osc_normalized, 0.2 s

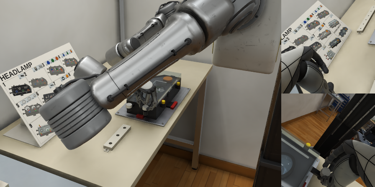R 398 -40 90, 0 0 -100, -100 0 0, 18, tips 16 34 134, 26 68 136, 7 68 135, -11 47 60. L 534 181 143, 0 0 -100, -88 48 0, 13, tips 16 -30 122, 18 -72 123, 7 -47 80, -11 -44 71. Base. Camera -32 906 694, 38 -80 -47, -90 -43 -1

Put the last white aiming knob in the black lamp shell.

[-0.003, 0.002, -0.027, 0.000, 0.001, -0.021, 0.69, 0.000, -0.011, 0.003, 0.000, 0.000, 0.000, 0.000, 0.000, 0.000, 0.000, 0.000, 0.000, 0.000, 0.000, 0.000, 0.000, 0.000, 0.000, 0.75, 0.000, 0.000, 0.000, 0.000, 0.000, 0.000, 0.000, 0.000, 0.000, 0.000, 0.000, 0.000, 0.000, 0.000, 0.000]
